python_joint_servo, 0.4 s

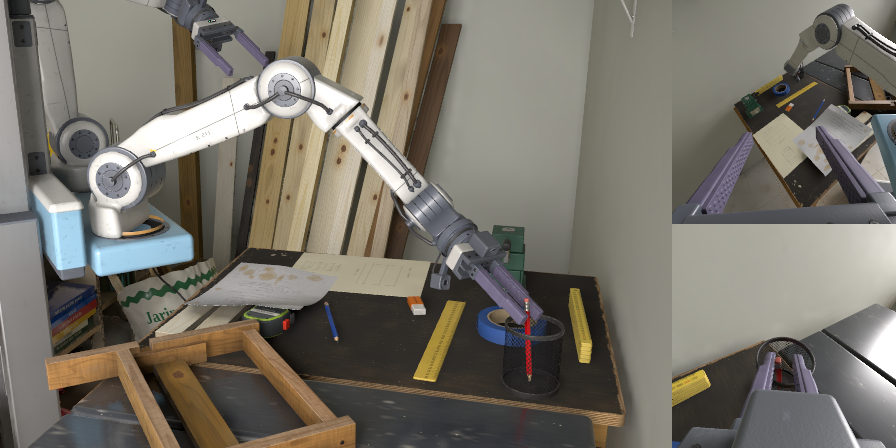R joints 41 56 81 76 -41 -51, 686 -742 108, 6 -90 -44, -100 -9 4, 22. L joints -1 -15 119 61 67 77, 584 -15 409, 26 -81 -53, -97 -21 -14, 80. Torso joints 699. Camera -56 -1463 539, 49 83 -29, 86 -51 0
right.servo_j([0.713, 0.978, 1.406, 1.334, -0.718, -0.888])
right.gripper.move(0.022)
left.servo_j([-0.014, -0.258, 2.082, 1.067, 1.170, 1.344])
left.gripper.move(0.080)
torso.move(0.699)

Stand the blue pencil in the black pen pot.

right.servo_j([0.711, 0.951, 1.413, 1.360, -0.714, -0.920])
